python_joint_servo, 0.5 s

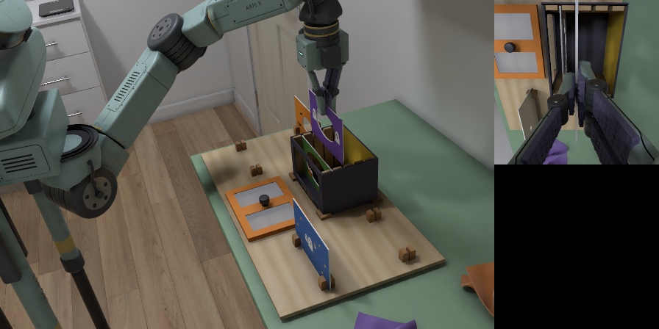R joints -43 121 74 77 -118 -110 38, 735 -25 221, 0 0 -100, 99 14 0, 1. Torso joints 612. Camera 479 -908 724, 8 82 -56, 98 -18 -12
arm.servo_j([-0.746, 2.104, 1.291, 1.346, -2.058, -1.921, 0.671])
arm.gripper.move(0.001)
torso.move(0.612)

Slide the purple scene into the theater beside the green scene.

arm.servo_j([-0.799, 2.023, 1.339, 1.509, -2.018, -1.805, 0.618])
arm.gripper.move(0.000)
torso.move(0.613)
